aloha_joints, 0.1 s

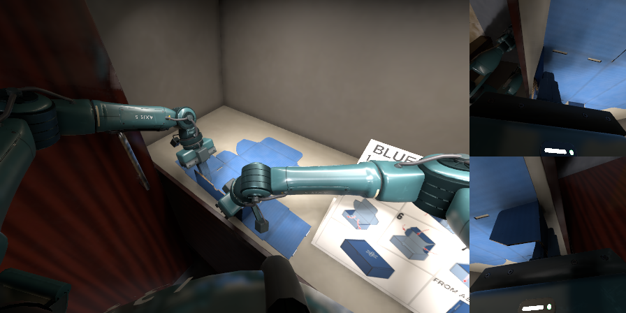R joints 79 12 -102 102 -122 60 43, 405 94 34, 25 35 -90, -84 55 -2, 3. L joints 92 40 -113 80 -61 67 -93, 486 186 46, -20 -32 -93, 84 -54 1, 0. Torso joints 473. Base. Head 12 42. Camera 109 16 507, 73 15 -67, 20 -98 0
[1.598, 0.697, -1.976, 1.404, -1.068, 1.175, -1.616, 0.00, 1.374, 0.203, -1.775, 1.786, -2.131, 1.046, 0.742, 0.03, 0.473, 0.000, 0.000, 0.000, 0.201, 0.739]

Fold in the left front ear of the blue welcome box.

[1.595, 0.692, -1.974, 1.390, -1.062, 1.184, -1.624, 0.00, 1.352, 0.200, -1.787, 1.761, -2.125, 1.031, 0.737, 0.00, 0.472, 0.000, 0.000, 0.000, 0.201, 0.739]
